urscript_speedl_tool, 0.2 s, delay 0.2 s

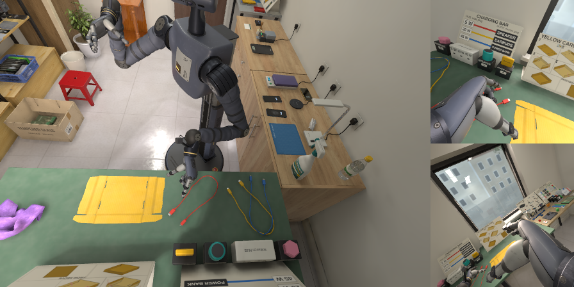R -353 433 749, 60 36 -72, -73 -14 -67, 96, tips 15 -12 123, 21 106 124, 4 106 125, -13 107 122, -28 104 102. L -69 801 336, -60 64 -47, -62 0 78, 72, tips 15 12 123, 15 -105 124, 6 -43 75, -10 -40 66, -21 -39 60. Base. Camera 917, 10 81 58, 99 -13 0

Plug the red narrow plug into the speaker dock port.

speedl(in_tool([0.000, 0.000, 0.000, 0.00, 0.00, 0.00]), a=5) # right
rq_move(0) # right
set_thumb([0.000, 0.000, 0.000]) # right
set_index([0.000, 0.000, 0.000]) # right
set_middle([0.000, 0.000, 0.000]) # right
set_ring([0.000, 0.000, 0.000]) # right
set_little([0.000, 0.000, 0.000]) # right
speedl(in_tool([0.000, 0.000, 0.000, 0.00, 0.00, 0.00]), a=5) # left
rq_move(64) # left
set_thumb([0.000, 0.000, 0.000]) # left
set_index([0.000, 0.000, 0.000]) # left
set_middle([0.000, 0.000, 0.000]) # left
set_ring([0.000, 0.000, 0.000]) # left
set_little([0.000, 0.000, 0.000]) # left
set_base([0.000, 0.000, 0.37])
